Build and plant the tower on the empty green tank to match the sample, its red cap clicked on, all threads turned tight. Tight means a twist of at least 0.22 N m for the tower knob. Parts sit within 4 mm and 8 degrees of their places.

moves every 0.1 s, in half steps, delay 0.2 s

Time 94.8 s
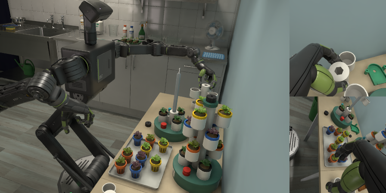C526 R444614419500600500574500567062t515508624i524585626m507586625r490540566l479539559e367596428 L594615537487585449403500524039t515481624i524428625m506425625r490457556l478458550e526588624

L460410455500472500500
L454412461498472501500
L449412467498474501500e502438464
L445412472500474500500
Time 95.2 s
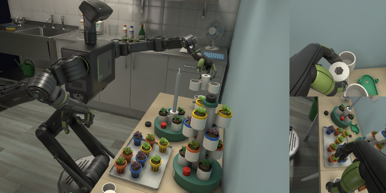C526 R444614419500600500574500567062t515508624i524585626m507586625r490540566l479539559e367596428 L587596526498585448400500504039t515481624i524428625m506425625r490457556l478458550e528578617

L440412476500474500500
L437414478500474500500
R499498503 L436416481500474500500
L436416481500474500500
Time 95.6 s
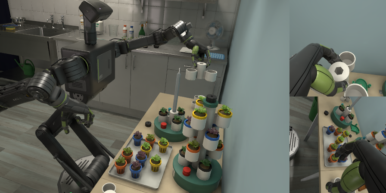C526 R444614419500600500574500567062t515508624i524585626m507586625r490540566l479539559e367596428 L576578519509585448401500484039t515481624i524428625m506425625r490457556l478458550e528565609

L443440483500478500500e482444456
L456484489500484500500
L475510495500490500500
L491508501
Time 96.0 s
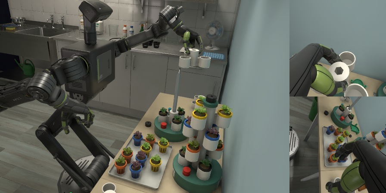C526 R444614419500600500574500567062t515508624i524585626m507586625r490540566l479539559e367596428 L563561514519585450406501466039t515481624i524428625m506425625r490457556l478458550e525552599

hold
hold
L499498503
L489500502501500502500
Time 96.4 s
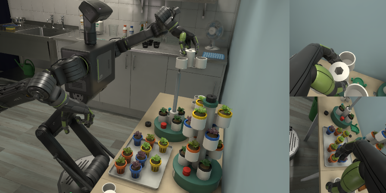C526 R444614419500600500574500567062t515508624i524585626m507586625r490540566l479539559e367596428 L560563513521585451408501461039t515481624i524428625m506425625r490457556l478458550e525551598

L472502502
L458504502501502502500
L455504502
L463510503501502502500
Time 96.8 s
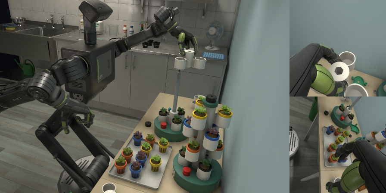C526 R444614419500600500574500567062t515508624i524585626m507586625r490540566l479539559e367596428 L557564513520585452408500461039t515481624i524428625m506425625r490457556l478458550e525551598

L479520502
L494528502t503480496m500511497
L499528503
L501526504
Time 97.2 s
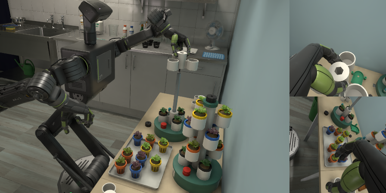C526 R444614419500600500574500567062t515508624i524585626m507586625r490540566l479539559e367596428 L549567513519586452407500463039t515481624i524428625m506425625r490457556l478458550e525551598

L501520504
L499516503e501502502
L499516503
L499516503
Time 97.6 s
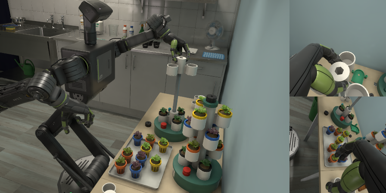C526 R444614419500600500574500567062t515508624i524585626m507586625r490540566l479539559e367596428 L549573513519586452407500463039t516481624i524428625m507426625r490457556l478458550e526554598

L499520503t500479496m500510497
L499532503
L499552503
L499570503
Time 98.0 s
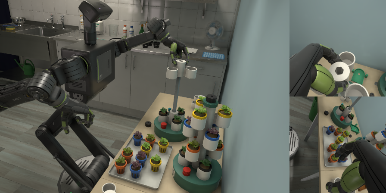C526 R444614419500600500574500567062t515508624i524585626m507586625r490540566l479539559e367596428 L550577513519586452407500463039t516481624i524428625m507426625r490457556l478458550e527556599

L499582503e511536505
L499586503e511538505
L499588503e510542500
L499588503e509546496
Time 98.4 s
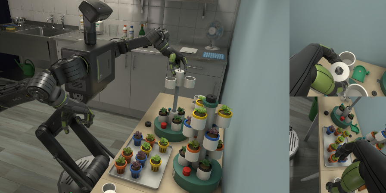C526 R444614419500600500574500567062t515508624i524585626m507586625r490540566l479539559e367596428 L549592513519586452407500463039t515482625i524428625m507426625r490457556l478458550e529563600

L500588500e509548496
L501586502e507542495
L499586503t503479495m499510497
L499574503500498500500
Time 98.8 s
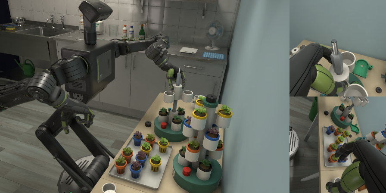C526 R444614419500600500574500567062t515508624i524585626m507586625r490540566l479539559e367596428 L549612513519586452407500463039t515481625i524428625m507426625r490457556l478458550e531573601

L500556500
L500532500
L499512503
hold
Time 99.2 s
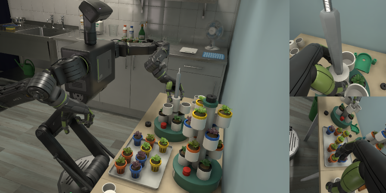C526 R444614419500600500574500567062t515508624i524585626m507586625r490540566l479539559e367596428 L549628513519586453408500462039t515481625i524428625m507426625r490457556l478458550e532582600

hold
R527518511500508500500t500499500 Lt502484497i499507499m500507498
R556538518500514500500 Lt500495499i500503499m500503499
R571548522499518498500 Lt500501500i500499500m500499500
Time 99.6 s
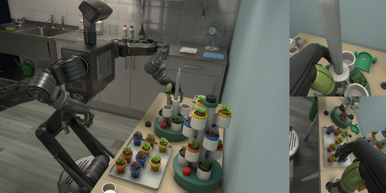C526 R444614419500600500574500567062t515508624i524585626m507586625r490540566l479539559e367596428 L549630513519586453408500462039t515481624i524428625m507426625r490457556l478458550e532583600

R579552524499520498500 L499494503t500503500i500497500m500497500
R581554527499520498500e535490474 L494474516t500504500i500495500m500495500
R581554527499520498500 L489450534t500510500i500487500m500488500r500502504l500502504
R581554527501520497500 L488436557501504502500t500508500i500490500m500492500r500501503l500501503e487460559
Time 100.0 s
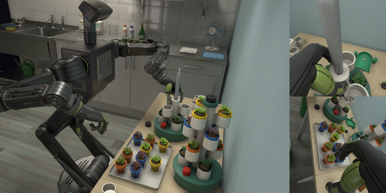C526 R458625423499600500582500557063t515508624i524585626m507586625r490540566l479539559e371593425 L549629513519586453408500462043t515484625i524426625m507424625r490457556l478458550e532583600

R580558528501520497500 L493436578504510502500t500504500r500502507l501502506e477460586
R570566525499518496500 L505454596507516503500m499500500r500501504l501501503e463478610
R556574522499514496500 L517482607509522503500r500500504l500500502e449500624
R533572514 L524498610509526503500r500500502l500500502e435512629
